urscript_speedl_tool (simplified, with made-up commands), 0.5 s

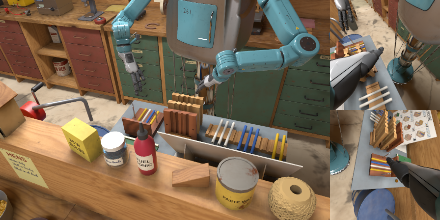R -211 646 1012, -30 92 24, 44 36 -82, 29, tips 55 104 74, 27 143 97, 4 153 101. L 198 650 894, 50 81 30, 84 -38 -39, 29, tips 55 -104 74, 26 -143 97, 5 -153 102. Base. Camera 835, -4 64 77, 100 6 0

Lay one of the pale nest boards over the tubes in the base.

right: speedl(in_tool([0.053, 0.096, -0.003, 0.14, -0.20, -0.68]), a=5)
right: rq_move(177)
right: set_thumb([0.000, 0.000, 0.000])
right: set_index([0.000, 0.000, 0.000])
right: set_middle([0.000, 0.000, 0.000])
left: speedl(in_tool([-0.061, 0.117, -0.068, -0.38, 0.54, -0.05]), a=5)
left: rq_move(177)
left: set_thumb([0.000, 0.000, 0.000])
left: set_index([0.000, 0.000, 0.000])
left: set_middle([0.000, 0.000, 0.000])
set_base([0.000, 0.000, 0.000])
